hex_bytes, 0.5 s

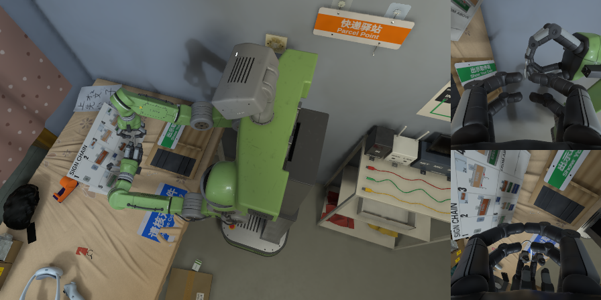R -494 1070 597, -22 98 -4, 97 22 13, 0, tips 18 -8 130, 18 5 130, -18 15 131, -18 -15 131. L -467 1068 539, 11 12 99, 25 -96 9, 11, tips 18 14 131, 18 -13 131, -18 -13 131, -18 14 131. Base. Camera 1416, -6 90 43, 100 7 0

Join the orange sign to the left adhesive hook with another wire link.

800800800800800800FFF8008008008008008008008008008008008007FC7FF80D800800800F728007C08008008488008008457FF8007C6800800800800
